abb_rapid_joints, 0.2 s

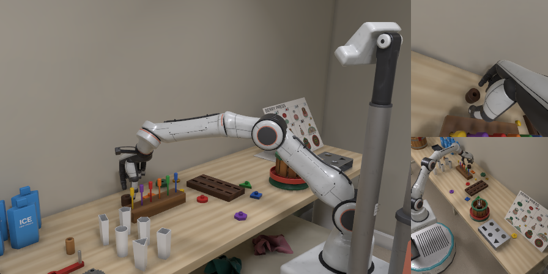R joints -32 43 60 -44 56 43, 781 378 67, 3 7 -100, 99 -17 2, 44, tips 21 21 176, 21 112 178, 9 62 105, -14 57 93, -30 55 84. Torso joints 320. Base. Camera -536 1112 734, 73 -62 -29, -64 -77 2
MoveAbsJ [-32.0,43.4,59.8,-44.4,56.3,42.5], vmax, fine, tool0;
g_MoveTo 44.2;
Set_thumb [21.0,21.2,176.2];
Set_index [21.3,111.7,177.8];
Set_middle [9.0,61.8,105.3];
Set_ring [-13.8,57.2,93.4];
Set_little [-30.5,55.3,84.4];
Set_torso [319.7];
Set_base [0.0,0.0,0.0];

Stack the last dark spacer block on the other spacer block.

MoveAbsJ [-31.6,45.3,58.9,-44.4,54.9,43.9], vmax, fine, tool0;
g_MoveTo 44.3;
Set_thumb [20.9,21.1,176.2];
Set_index [21.3,111.5,177.8];
Set_middle [8.8,61.9,105.0];
Set_ring [-13.9,57.5,92.6];
Set_little [-30.3,55.3,84.5];
